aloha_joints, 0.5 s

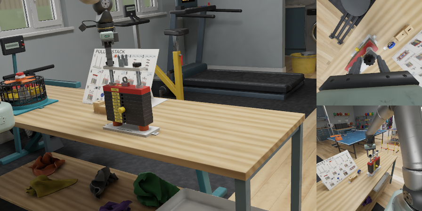R joints 35 25 9 102 -5 54 18, 486 -236 1057, 0 0 -100, 66 75 0, 46. Torso joints 583. Base. Camera -536 -1310 1294, 74 61 -28, 61 -78 -9
[0.605, 0.431, 0.151, 1.779, -0.082, 0.935, 0.307, 0.42, 0.583, 0.000, 0.000, 0.000]

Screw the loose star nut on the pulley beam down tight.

[0.806, 0.453, 0.407, 1.783, -0.215, 0.943, -0.692, 0.42, 0.583, 0.000, 0.000, 0.000]
